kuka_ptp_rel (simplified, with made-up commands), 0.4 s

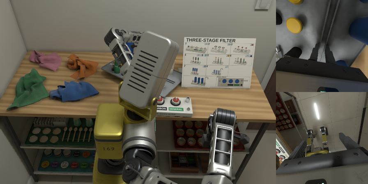R joints 132 44 -94 117 -52 98 -105, 309 -143 1112, 0 0 -100, 0 -100 0, 110. L joints 54 127 -89 88 -63 73 100, 71 643 891, -8 -13 -99, 55 82 -16, 22. Torso joints 364. Base. Camera 43 -676 1938, 0 72 -69, 100 1 1

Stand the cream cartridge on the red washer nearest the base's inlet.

R: PTP_REL {A1 -0.04, A2 0.24, A3 -0.02, A4 0.11, A5 -0.05, A6 0.00, A7 -0.11}
L: PTP_REL {A1 -0.46, A2 0.81, A3 -0.28, A4 -0.44, A5 0.86, A6 0.55, A7 1.43}
L: GRIP(0.0)
